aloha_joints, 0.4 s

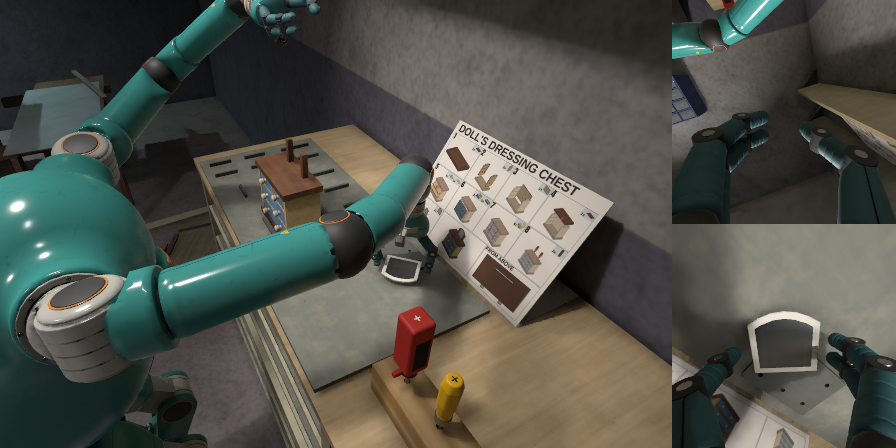R joints 120 37 -92 52 106 -82 -96, 656 -99 45, 0 0 -100, -71 70 1, 96, tips 0 -57 145, 12 56 147, -12 56 147. L joints 112 81 -42 90 -23 50 30, 523 109 534, 17 -98 0, 93 17 32, 34, tips 0 26 146, 12 -25 147, -12 -25 147. Torso joints 377. Base. Camera 199 -667 689, 36 71 -60, 89 -45 0
[1.953, 1.412, -0.725, 1.566, -0.410, 0.870, 0.532, 0.27, 0.000, 0.026, 0.146, 0.012, -0.025, 0.147, -0.012, -0.025, 0.147, 2.101, 0.643, -1.614, 0.901, 1.851, -1.432, -1.680, 0.76, 0.000, -0.057, 0.145, 0.012, 0.056, 0.147, -0.012, 0.056, 0.147, 0.377, 0.000, 0.000, 0.000]

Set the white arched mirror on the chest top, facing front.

[1.953, 1.412, -0.725, 1.566, -0.410, 0.870, 0.532, 0.27, 0.000, 0.027, 0.146, 0.012, -0.026, 0.147, -0.012, -0.025, 0.147, 2.077, 0.637, -1.611, 0.900, 1.841, -1.413, -1.675, 0.70, 0.000, -0.052, 0.145, 0.012, 0.052, 0.147, -0.012, 0.052, 0.147, 0.377, 0.000, 0.000, 0.000]
